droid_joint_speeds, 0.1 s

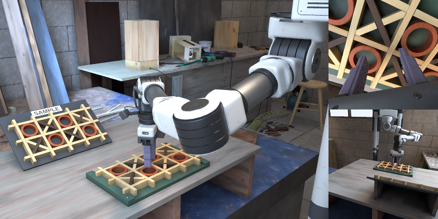R joints -80 77 101 126 107 89 -67, 601 97 52, 0 0 -100, 34 -94 0, 49. Torso joints 658. Base. Camera 91 888 515, 48 -82 -31, -86 -51 1

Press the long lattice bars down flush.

[0.16, -0.11, -0.06, -0.04, 0.05, 0.09, -0.81, 0.56, 0.000, 0.000, 0.000, 0.00]
